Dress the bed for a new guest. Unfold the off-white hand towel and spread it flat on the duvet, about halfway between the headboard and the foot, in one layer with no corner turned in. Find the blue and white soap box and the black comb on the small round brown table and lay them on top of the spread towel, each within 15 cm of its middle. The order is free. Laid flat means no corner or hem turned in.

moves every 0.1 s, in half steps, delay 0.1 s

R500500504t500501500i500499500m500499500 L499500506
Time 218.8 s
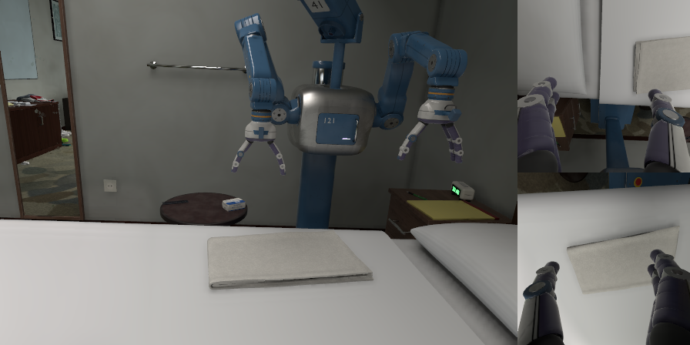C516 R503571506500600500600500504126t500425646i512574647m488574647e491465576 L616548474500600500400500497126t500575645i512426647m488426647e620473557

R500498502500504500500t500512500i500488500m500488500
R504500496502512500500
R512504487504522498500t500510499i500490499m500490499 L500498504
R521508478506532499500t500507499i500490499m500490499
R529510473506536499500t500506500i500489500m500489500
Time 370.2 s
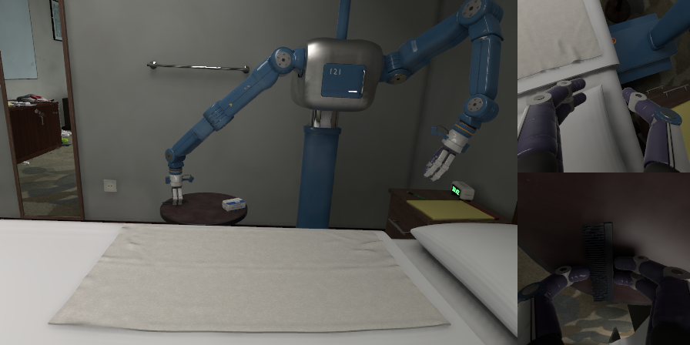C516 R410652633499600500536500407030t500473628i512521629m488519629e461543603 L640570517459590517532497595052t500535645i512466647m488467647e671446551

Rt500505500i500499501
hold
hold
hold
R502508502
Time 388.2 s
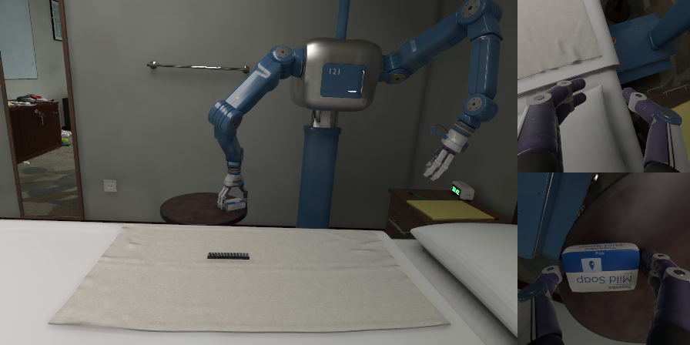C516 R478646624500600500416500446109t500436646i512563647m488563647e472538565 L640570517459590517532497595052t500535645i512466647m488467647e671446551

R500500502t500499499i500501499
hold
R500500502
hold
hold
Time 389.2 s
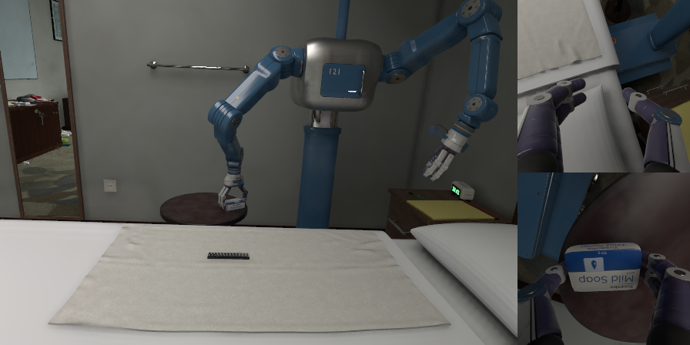C516 R478646624500600500416500446090t500446645i512553646m488553646e472538565 L640570517459590517532497595052t500535645i512466647m488467647e671446551

Rt500513502i500487501m500487501
Rt500527499i500477499m500477499
hold
Rt500527497i500478498m500478498
hold
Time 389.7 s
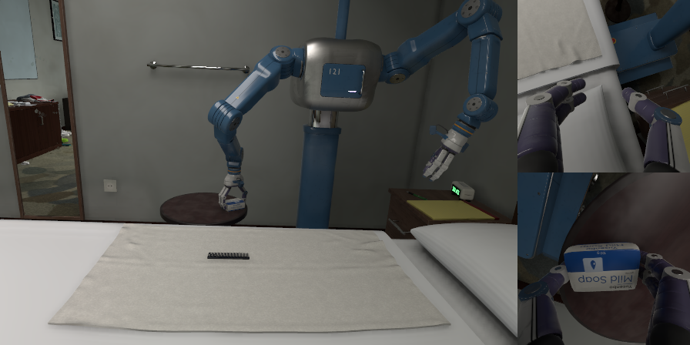C516 R478646624500600500416500446085t500447647i512550647m488550647e472538565 L640570517459590517532497595052t500535645i512466647m488467647e671446551

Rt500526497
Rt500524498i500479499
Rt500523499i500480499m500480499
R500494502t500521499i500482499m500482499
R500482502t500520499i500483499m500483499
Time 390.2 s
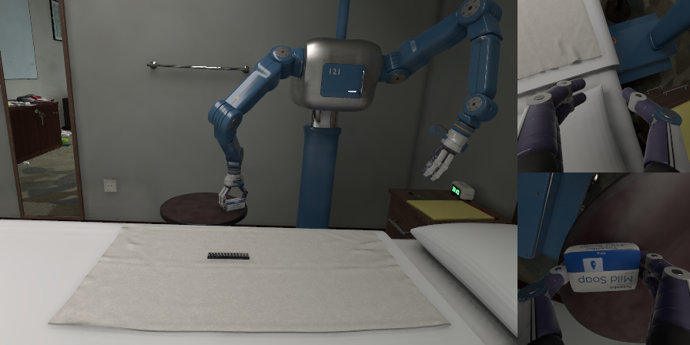C516 R478646624500600500416500446085t500447646i512550647m488550647e472538565 L640570517459590517532497595052t500535645i512466647m488467647e671446551

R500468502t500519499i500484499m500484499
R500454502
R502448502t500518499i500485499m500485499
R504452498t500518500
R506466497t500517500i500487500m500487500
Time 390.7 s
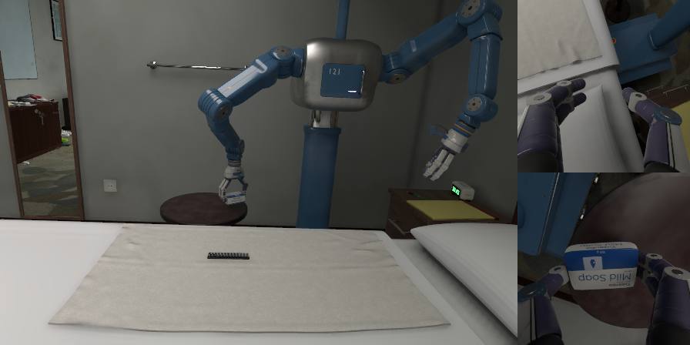C516 R478636624500600500416500446086t500446646i512549647m488549647e463529567 L640570517459590517532497595052t500535645i512466647m488467647e671446551

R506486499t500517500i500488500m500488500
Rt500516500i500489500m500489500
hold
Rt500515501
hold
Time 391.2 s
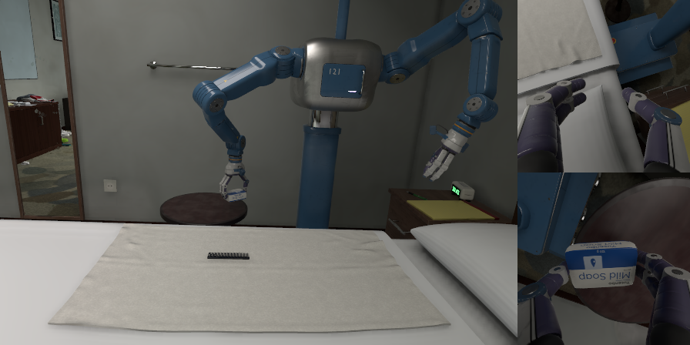C516 R479632623500600500416500446086t500446646i512549647m488549647e457523569 L640570517459590517532497595052t500535645i512466647m488467647e671446551

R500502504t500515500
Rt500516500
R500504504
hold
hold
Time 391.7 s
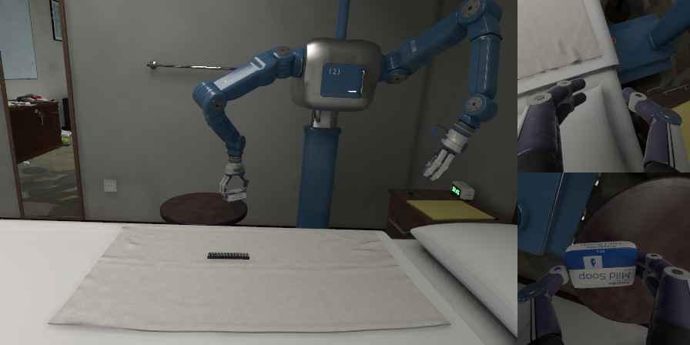C516 R479633623500600500416500446086t500446646i512549647m488549647e458523569 L640570517459590517532497595052t500535645i512466647m488467647e671446551

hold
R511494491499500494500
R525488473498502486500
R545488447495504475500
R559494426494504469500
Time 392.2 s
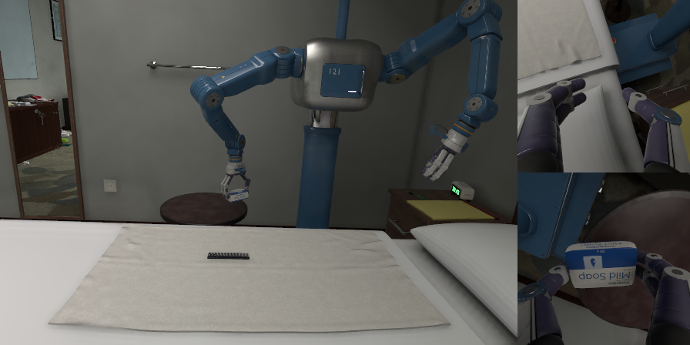C516 R482631619507600499416505446086t500446646i512549647m488549647e455519571 L640570517459590517532497595052t500535645i512466647m488467647e671446551

R568496415494502465500
R571494414494500465500
R571492412496498465500
R571488412498496468500
R567484413497492471500
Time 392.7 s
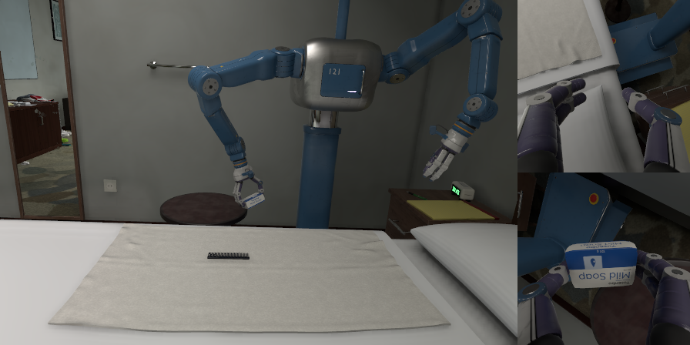C516 R500629596535593495420527446086t500446646i512549647m488549647e453509567 L640570517459590517532497595052t500535645i512466647m488467647e671446551

R567478413497488471500
R565472413499486474500
R562466415499484476500
R559458412498480480500
R553456412498478486500
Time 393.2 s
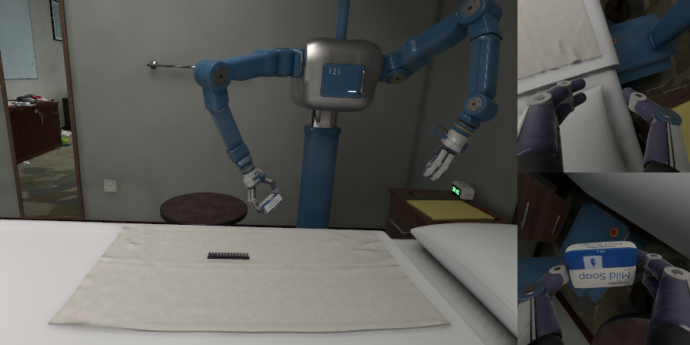C516 R517623574556583500435543437086t500446646i512549647m488549647e462502552 L640570517459590517532497595052t500535645i512466647m488467647e671446551

R545452407497474492500
R538452404496472496500
R524454402494470501500
R514460401491470507500
R504468400489470511500
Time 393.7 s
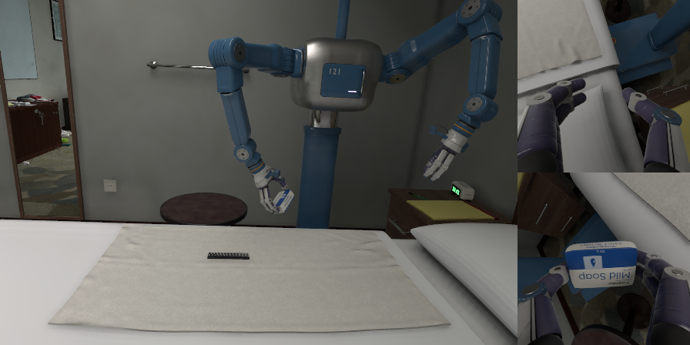C516 R525611549557581512454543422086t500446646i512549647m488549647e475486539 L640570517459590517532497595052t500535645i512466647m488467647e671446551

R496476399488472515500
R490484400488472517500
R486490400488474519500
R486496400487474521500
R484500395487476523500
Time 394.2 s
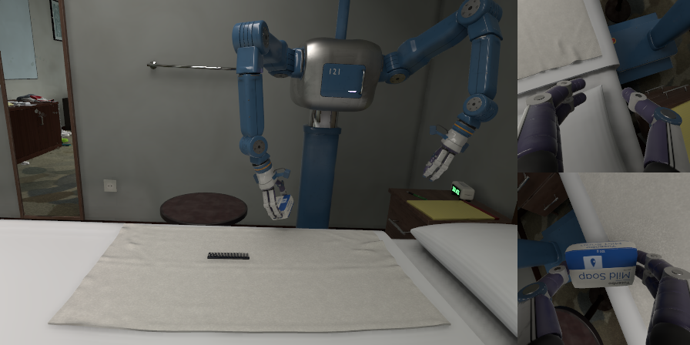C516 R523607522541590516471530409086t500446646i512549647m488549647e493474531 L640570517459590517532497595052t500535645i512466647m488467647e671446551

R484502397485476522500
R484504393485476524500
R488506398485476524500
R490506394483476524500
R494506397481476524500
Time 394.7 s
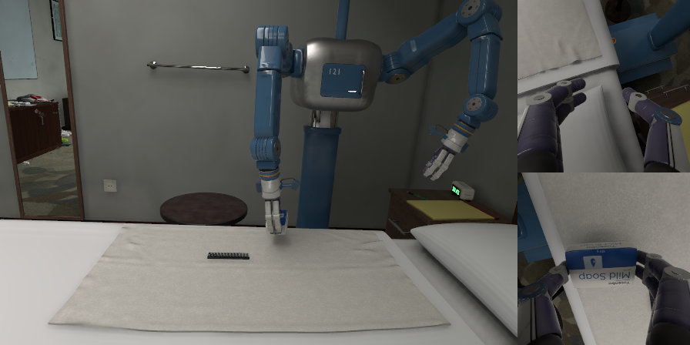C516 R519609494518598512487514402086t500446646i512549647m488549647e509477527 L640570517459590517532497595052t500535645i512466647m488467647e671446551

R498506397481478524500
R501504420484482518500
R502506446486488514500
R499518474
R499532494
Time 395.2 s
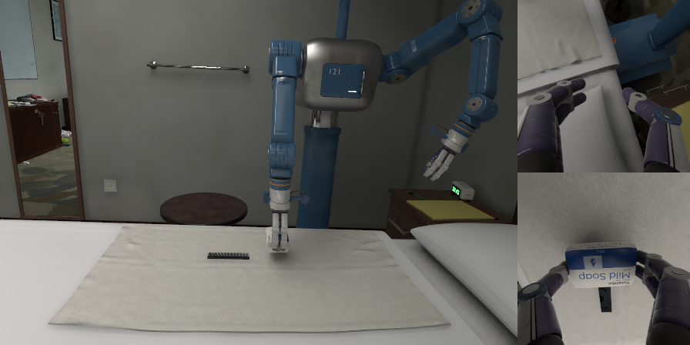C516 R518611472501600501502501400086t500446646i512549647m488549647e518486525 L640570517459590517532497595052t500535645i512466647m488467647e671446551

R498536504
R499530506498498500500
R499516506
hold
hold
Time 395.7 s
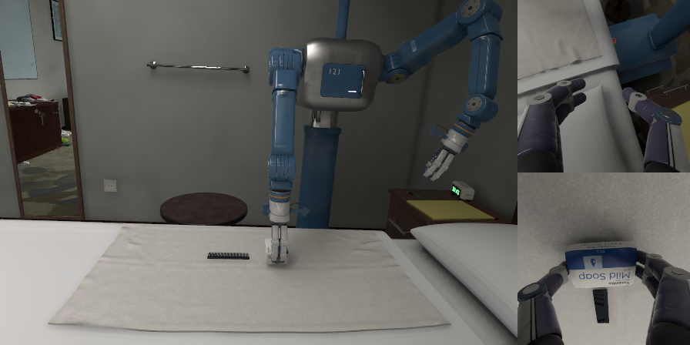C516 R518619471500600500503500400086t500446646i512549647m488549647e519495525 L640570517459590517532497595052t500535645i512466647m488467647e671446551

hold
hold
hold
R499492506
hold
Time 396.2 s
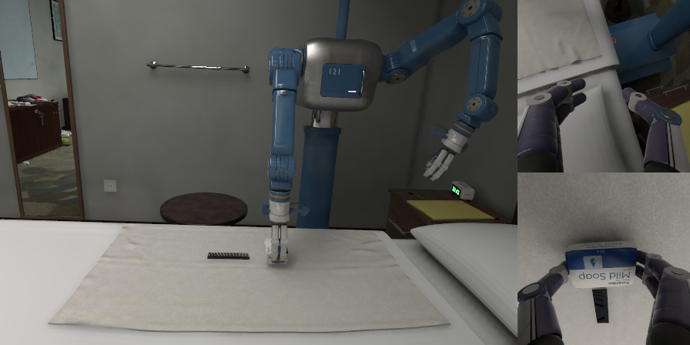C516 R518619471500600500503500400086t500446646i512549647m488549647e519495525 L640570517459590517532497595052t500535645i512466647m488467647e671446551

hold
Rt500517500
hold
hold
R499502506
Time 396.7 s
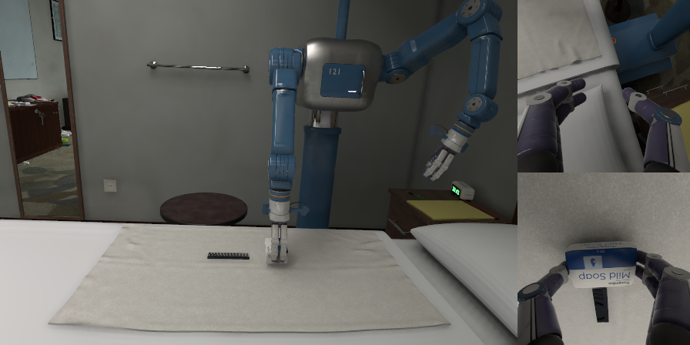C516 R518618471500600500503500400086t500446646i512549647m488549647e519495525 L640570517459590517532497595052t500535645i512466647m488467647e671446551

R499508506
R501512506
R501510506
hold
hold
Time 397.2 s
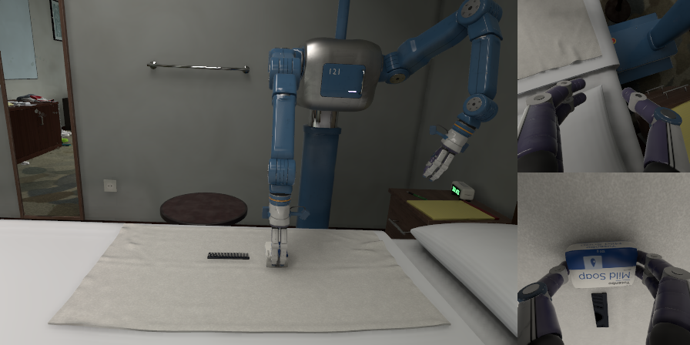C516 R518621471500600500503500400086t500446646i512549647m488549647e519498525 L640570517459590517532497595052t500535645i512466647m488467647e671446551

hold
R499498508t500510500i500493500m500493500
R499500508t500501500i500499500m500499500
Rt500498500i500502500m500502500
Rt500496500i500504500m500504500
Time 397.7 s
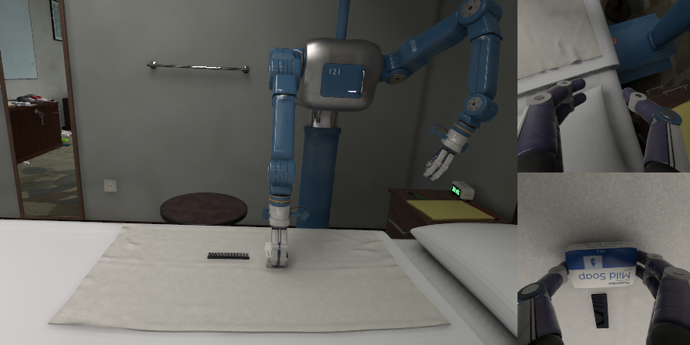C516 R518622471500600500503500400089t500445646i512550647m488550647e519499525 L640570517459590517532497595052t500535645i512466647m488467647e671446551

Rt500492500i500509500m500509500
R499496506t500487499i500515500m500515500
Rt500490500i500512500m500512500
Rt500495500
Rt500500501
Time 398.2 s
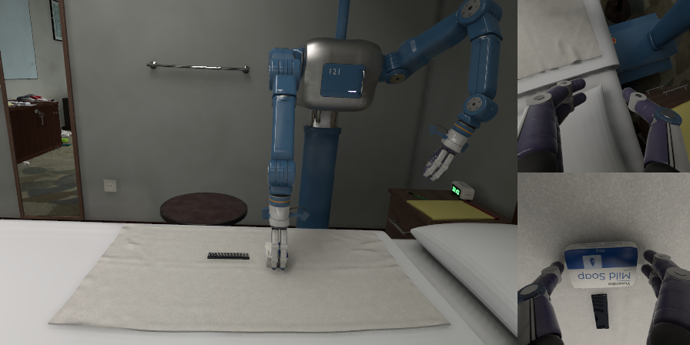C516 R518622471500600500503500400116t500432645i512565647m488565647e519499526 L640570517459590517532497595052t500535645i512466647m488467647e671446551

R499494506t500501500
R499484506
R499470506
R499454506
R499442506
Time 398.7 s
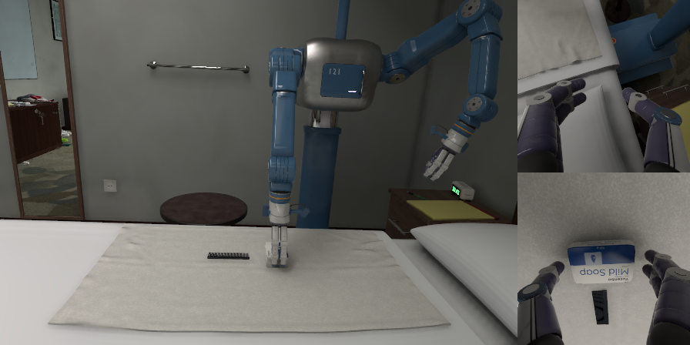C516 R518619471500600500503500400116t500433646i512566647m488566647e519496525 L640570517459590517532497595052t500535645i512466647m488467647e671446551

R499434512
R497432524
R497434546
R494432566
R492432582
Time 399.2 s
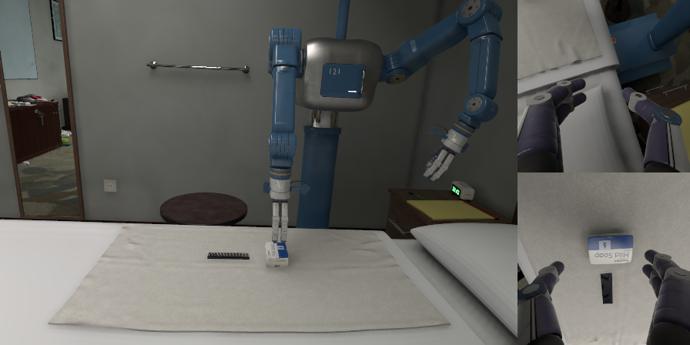C516 R517603477501600499503499400116t500433646i512566647m488566647e518478526 L640570517459590517532497595052t500535645i512466647m488467647e671446551

R491432590
R491432594
R491430594
R489432593
R485434593504500502500
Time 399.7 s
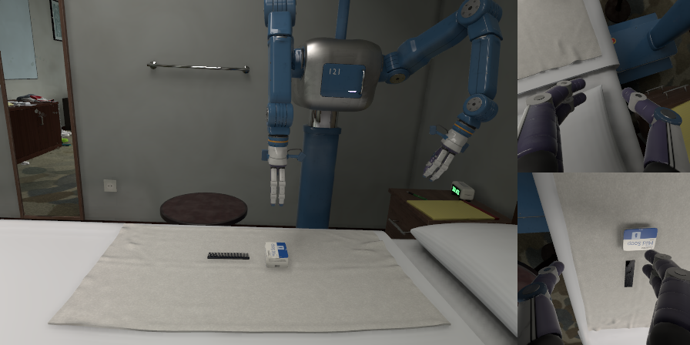C516 R516585499501600499503499400116t500433646i512566647m488566647e513453534 L640570517459590517532497595052t500535645i512466647m488467647e671446551

R484446581
R487462561
R488478537
hold
hold
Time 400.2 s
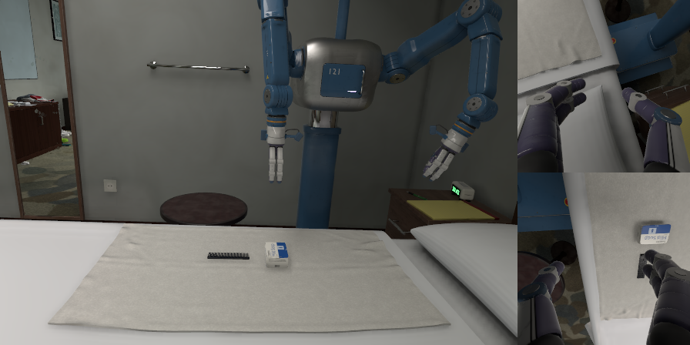C516 R515575513501600500503500400116t500433646i512566647m488566647e507439543 L640570517459590517532497595052t500535645i512466647m488467647e671446551

hold
hold
hold
hold
R491500509
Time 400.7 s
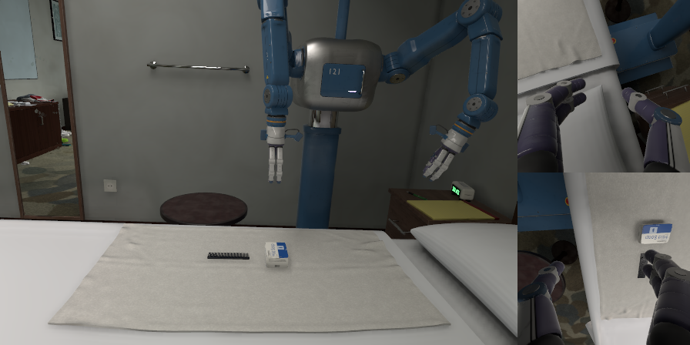C516 R515575513500600501503501400116t500433646i512566647m488566647e507439543 L640570517459590517532497595052t500535645i512466647m488467647e671446551

hold
hold
hold
hold
hold
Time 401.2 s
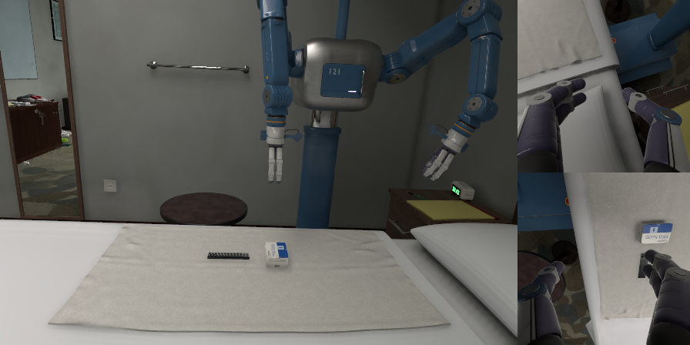C516 R515575513500600501503501400116t500433646i512566647m488566647e507439543 L640570517459590517532497595052t500535645i512466647m488467647e671446551

hold
hold
hold
hold
hold
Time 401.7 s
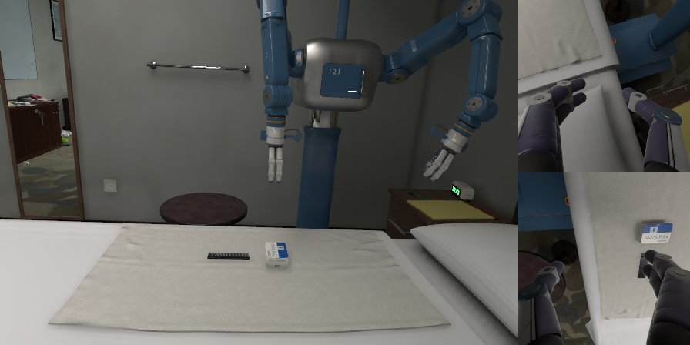C516 R515575513500600501503501400116t500433646i512566647m488566647e507439543 L640570517459590517532497595052t500535645i512466647m488467647e671446551

hold
hold
hold
hold
hold
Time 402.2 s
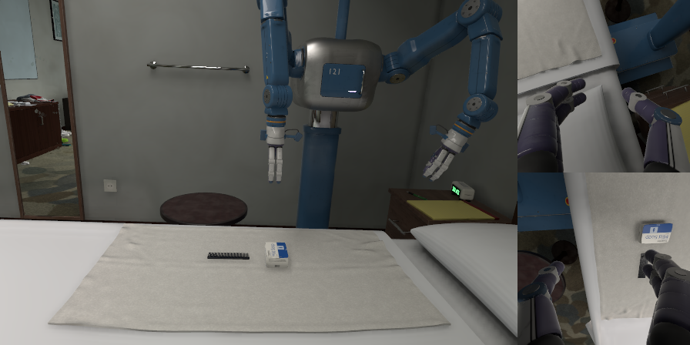C516 R515575513500600501503501400116t500433646i512566647m488566647e507439543 L640570517459590517532497595052t500535645i512466647m488467647e671446551

done
